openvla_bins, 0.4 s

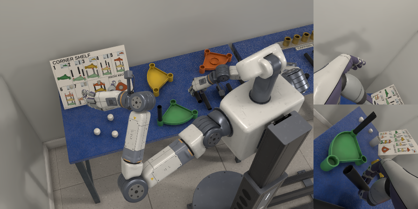R 224 -62 1938, -9 40 91, -99 9 -14, 18, tips 15 29 124, 24 62 125, 7 62 125, -9 40 60, -21 39 54. L -219 -63 1306, -37 -39 84, 91 -34 24, 96, tips 15 12 123, 21 -106 124, 4 -106 125, -13 -107 122, -28 -104 102. Base. Camera 1632, -3 -58 -81

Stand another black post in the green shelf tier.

100 111 96 51 138 176 8 128 128 128 128 128 128 128 128 128 128 129 126 128 129 127 128 128 128 128 128 128 255 128 128 128 128 128 128 128 128 128 128 128 128 128 128 128 128 128 128
